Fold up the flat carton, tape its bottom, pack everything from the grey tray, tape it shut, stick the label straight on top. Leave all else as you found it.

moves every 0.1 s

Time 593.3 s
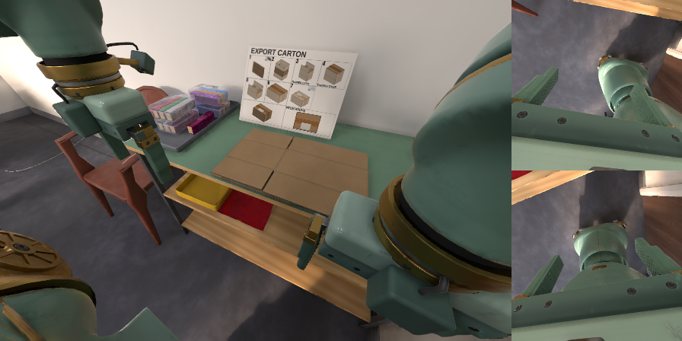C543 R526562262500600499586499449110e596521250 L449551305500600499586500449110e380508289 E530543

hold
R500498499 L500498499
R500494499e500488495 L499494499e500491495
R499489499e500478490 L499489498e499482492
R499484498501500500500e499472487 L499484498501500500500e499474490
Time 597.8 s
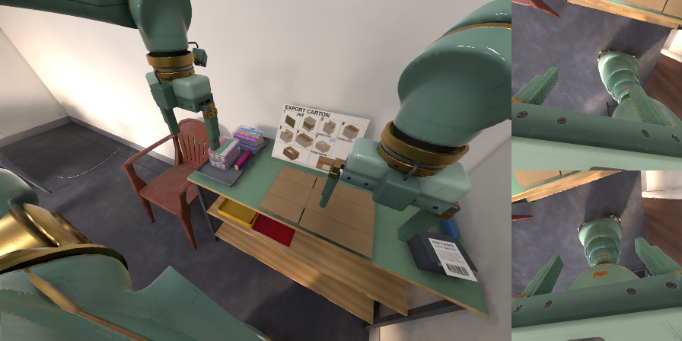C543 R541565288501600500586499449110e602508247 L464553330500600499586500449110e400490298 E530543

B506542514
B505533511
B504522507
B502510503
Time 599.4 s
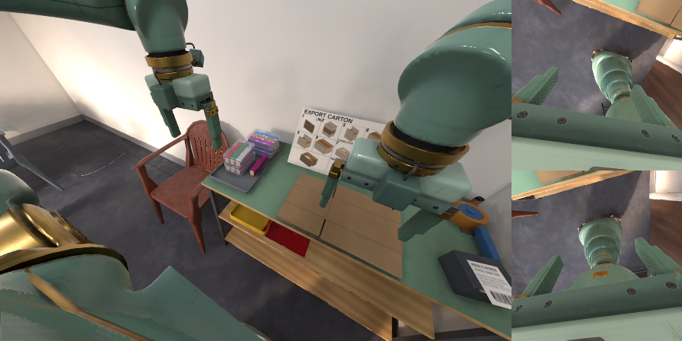C543 R541565288501600500586499449110e602508247 L465553330506600496590493456110e398492298 E530543

L511500500492483485500e488513500
L514499501489479483500e485518501
L516497502486475480500e483522502
L518494504483472478500e481526502
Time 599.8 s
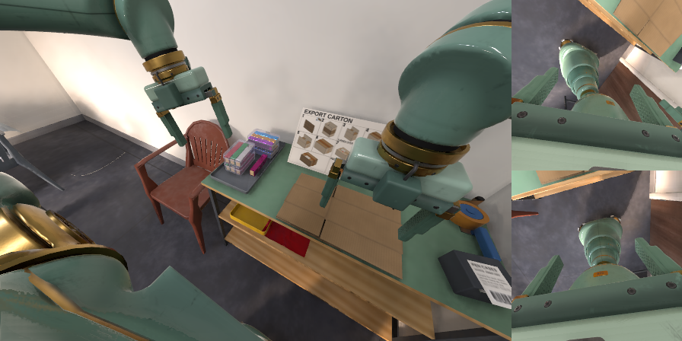C543 R541565288501600500586499449110e602508247 L471553331532594487593466488110e392498299 E530543

L521490507479469476500e481529502
L523486510473466474500e482533503
L523482516467464472500e482539504
L521479522462465471500e483544505
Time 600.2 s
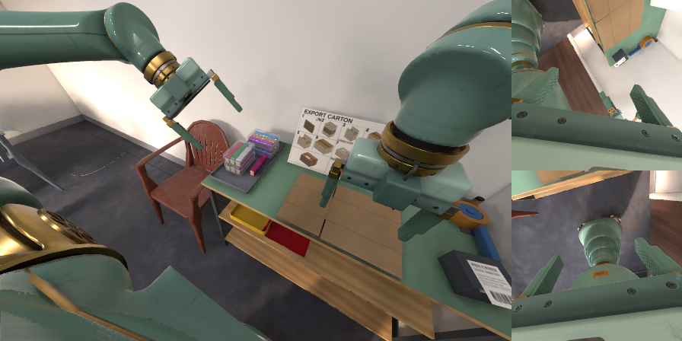C543 R541565288501600500586499449110e602508247 L480548335570569481568443547110e385511300 E530543

L519477528456465470500e487547507
L516478535450466469500
L512480541444469469500
L510486548437472469500
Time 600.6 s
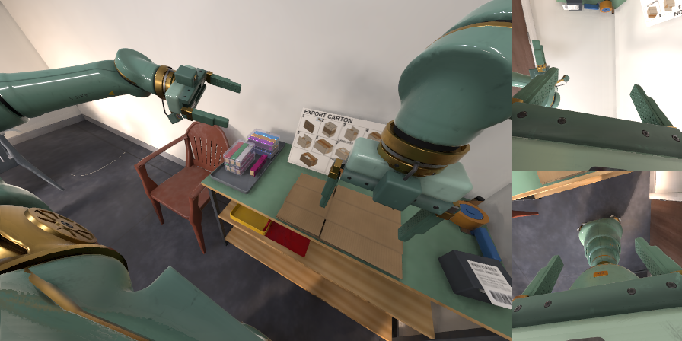C543 R541565288501600500586499449110e602508247 L487538349598520491512482598110e382531303 E530543

L508495553433476469500e507555513
L508506555430481469500e512554513
L512518555426485468500e519550516
L519533551423490469500e524548516
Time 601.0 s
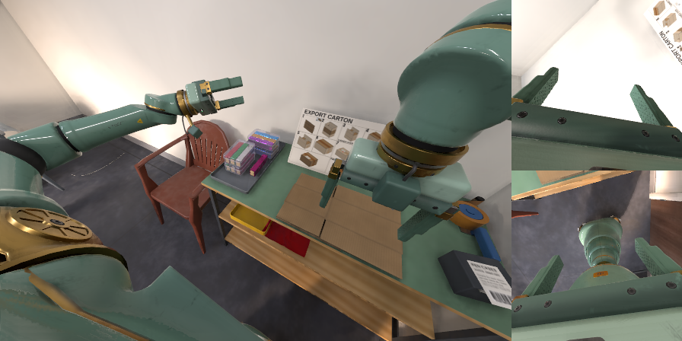C543 R541565288501600500586499449110e602508247 L491540371596482521499574567110e387552309 E530543

L528546545421494470500
L538557533422498472500
L549565519423501475500
L560569506424501480500
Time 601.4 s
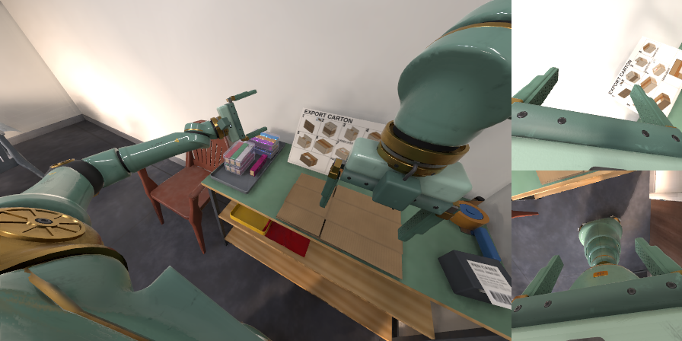C543 R541565288501600500586499449110e602508247 L506563386588485546534586462110e401570316 E530543

L562566498433499490500
L558560493445497500500e545516517
L550551488456496507500e542507517
L544544483462496510500e540501516
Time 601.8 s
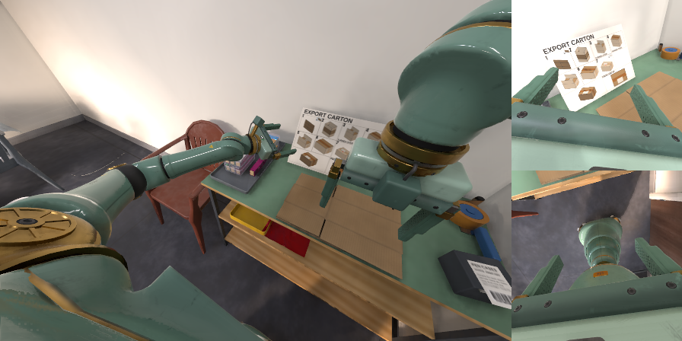C543 R541565288501600500586499449110e602508247 L530588384586520547540529413110e419578323 E530543

L539539478467496513500e540497514
L534532475471496514500e538494513
L529527472475496515500e537492512
L523522472479495515500e534491510
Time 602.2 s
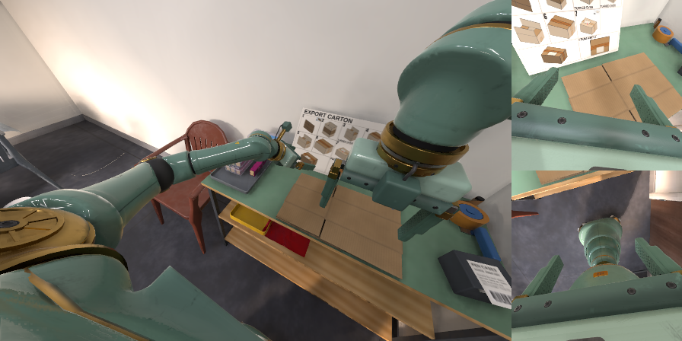C543 R541565288501600500586499449110e602508247 L545603374576554535543498410110e435576328 E530543

L518517474483495515500e532490508
L512513477487496515500e529489506
L508509482490496514500e525489505
L503505488494496512500
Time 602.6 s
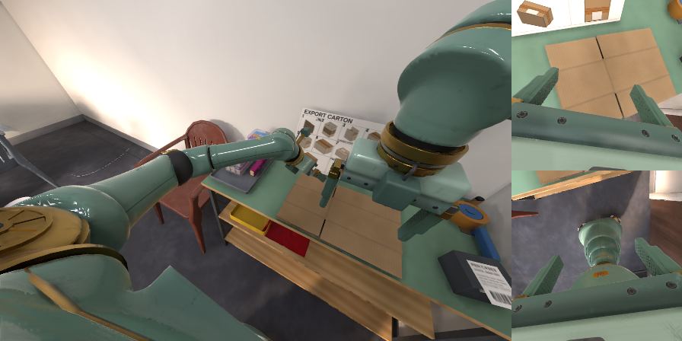C543 R541565288501600500586499449110e602508247 L551609364561575527550490414110e448572331 E530543

L500502493497496511500
L498499497499497509500
L497498500500498507500
L497498501501498505500
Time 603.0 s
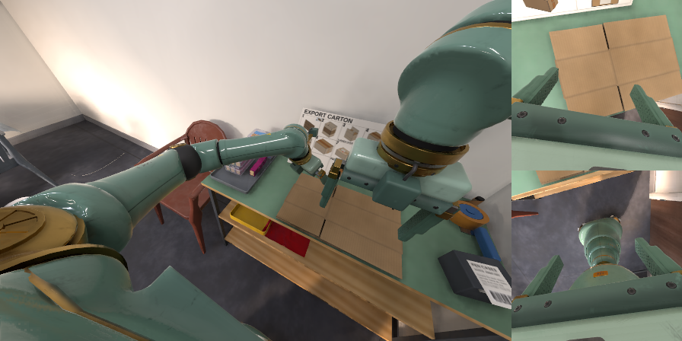C543 R541565288501600500586499449110e602508247 L550609362549583527555495417110e453569332 E530543

L498498501501499503500
hold
hold
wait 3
R499501500500500501500
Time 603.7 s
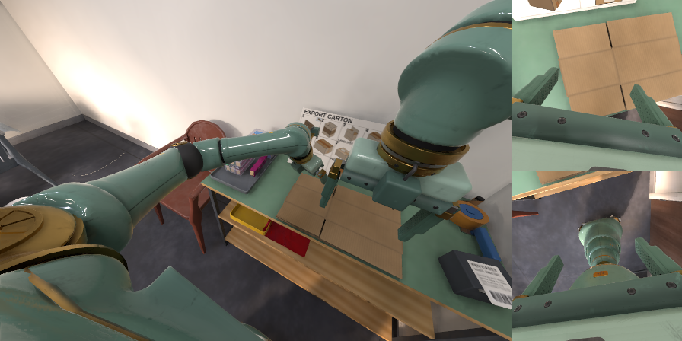C543 R541565288501600500586499449110e602508247 L550609363547584528556497417110e454568332 E530543

R497503501500502503500
R494507503501504506500
R490511506501506509500e506514502
R485515508501508513500e509521502
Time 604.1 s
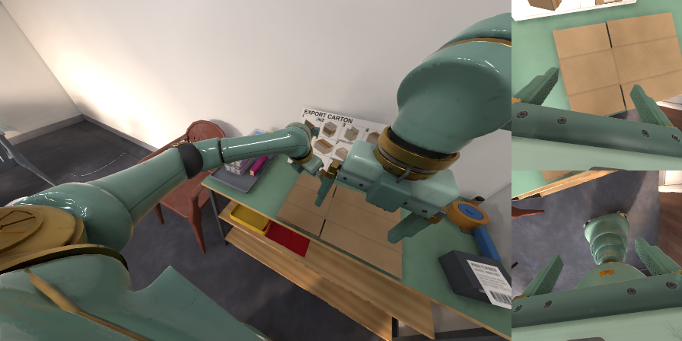C543 R539568289493600501583506445110e603512248 L550609363547584528556497417110e454568332 E530543

R481517509501510517500e511528502
R478519510501513521500e514535501
R475519511499517525500e514539498
R473519512497521529500e515547495
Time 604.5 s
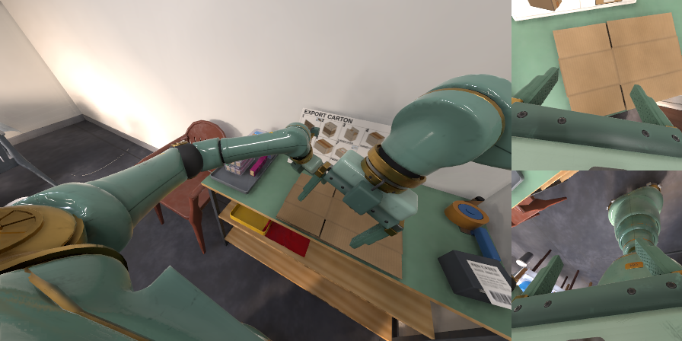C543 R530576294465594505566528431110e608525248 L550609363547584528556497417110e454568332 E530543

R472516513495523531500e514551492
R472514513492527534500e514555487
R475511514489529537500e512556482
R480509515486532540500e510559477
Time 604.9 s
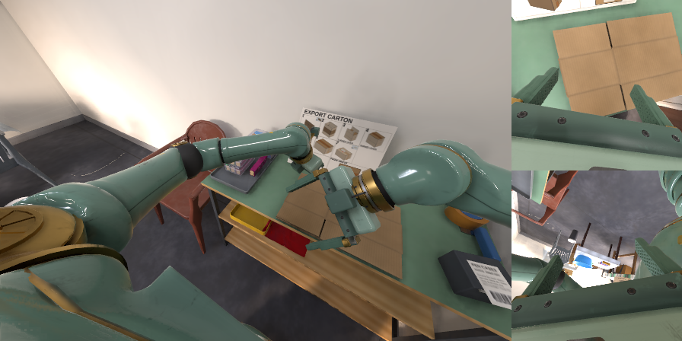C543 R518581299430570515519539410110e613547244 L550609363547584528556497417110e454568332 E530543

R489506517483533541500e507559471
R498506516481534542500e504557466
R507507516479535543500e501554461
R517510514478534544500e498550457
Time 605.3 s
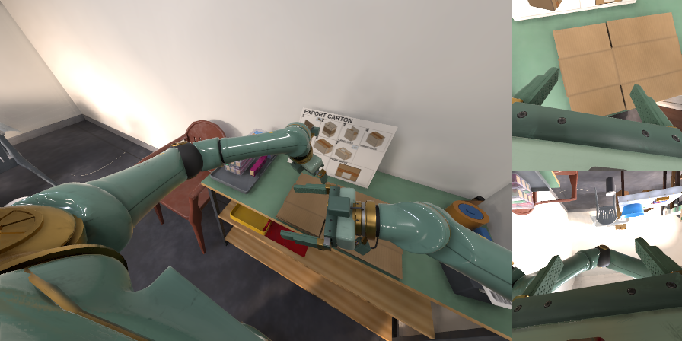C543 R516584306414529541458506409110e615569231 L550609363547584528556497417110e454568332 E530543

R528514511477534545500e495546453
R537520507478534545500e492542450
R543524500479533543500e490535449
R547529494481531540500e489528450
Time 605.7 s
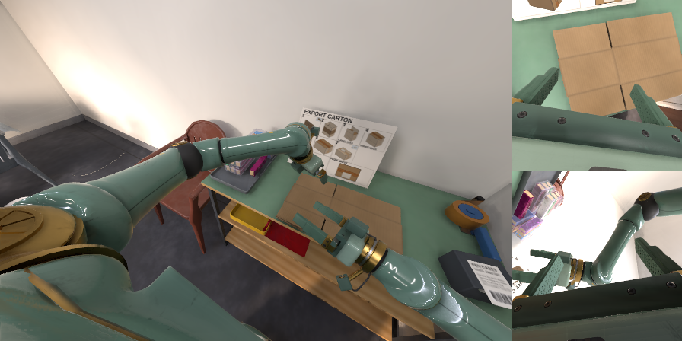C543 R530591310434499575438445444110e612586212 L550609363547584528556497417110e454568332 E530543

R549531486484530539500e488523450
R549534479487529536500e488517452
R547533473489528532500e489511456
R544531469491526528500e489507459
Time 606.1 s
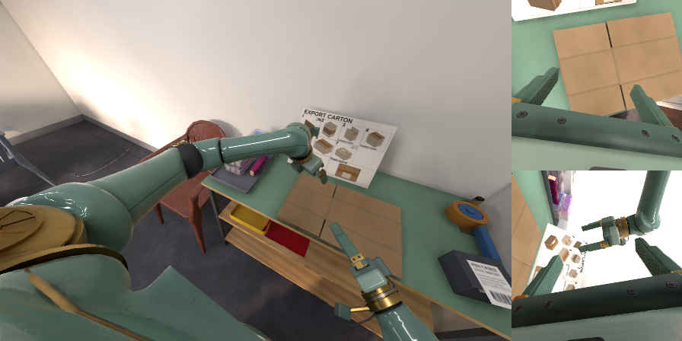C543 R550605303472492596461410482110e608593192 L550609363547584528556497417110e454568332 E530543

R540529466493524524500e490504463
R535526466496521520500e491501467
R529522467497518517500e492500472
R524517470498516514500e493499477
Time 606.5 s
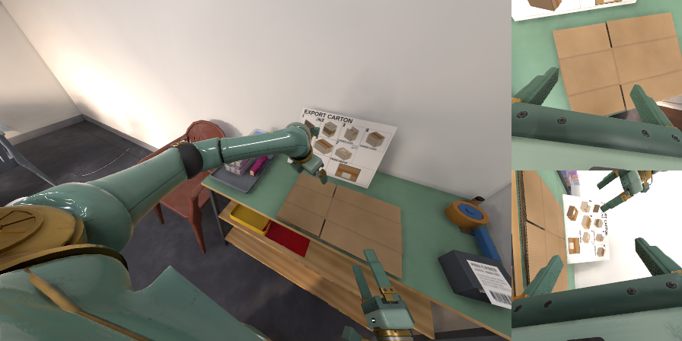C543 R565616289503497600488401497110e605593179 L550609363547584528556497417110e454568332 E530543

R519513474499513510500e494498482
R514509480499510507500e495498487
R509506486500506505500
R504502493500503502500
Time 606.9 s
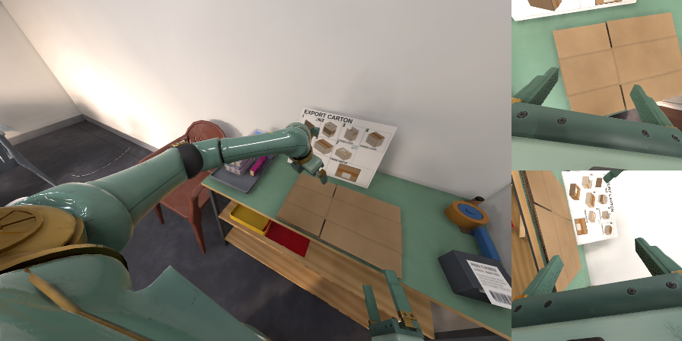C543 R571620280517500598500400500110e603592173 L550609363547584528556497417110e454568332 E530543

L500500500
R500499500500501500500
hold
hold
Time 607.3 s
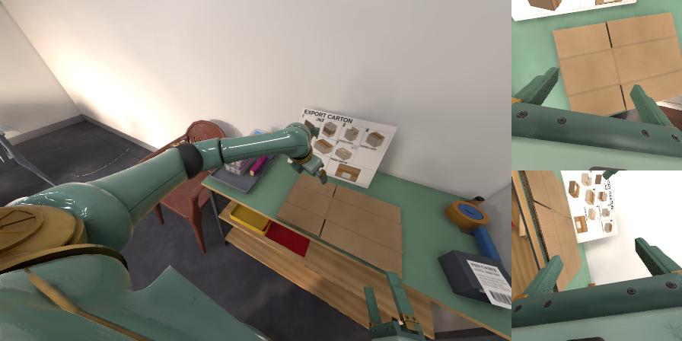C543 R572620280519500598500400500110e602592172 L550609363547584528556497417110e454568332 E530543

R500500500
E499500
E484503
E455509
E420515
E394520
